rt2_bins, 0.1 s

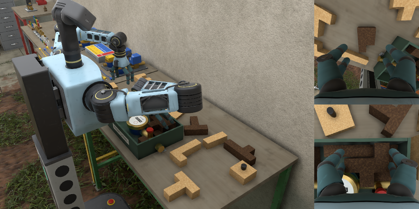R 386 -89 886, 45 0 -89, 0 -100 -1, 98, tips 19 -57 131, 19 57 131, -19 61 130, -19 -61 130. L 367 262 960, 0 0 -100, 41 -91 0, 84, tips 19 50 131, 19 -50 131, -19 -50 131, -19 50 131. Base. Camera -221 -1021 1660, 45 72 -53, 84 -55 -3

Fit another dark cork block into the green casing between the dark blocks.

0 128 128 125 128 128 129 30 128 128 128 128 128 128 128 128 128 128 128 128 128 128 128 128 128 128 63 128 128 128 128 128 128 128 128 128 128 128 128 128 128 128
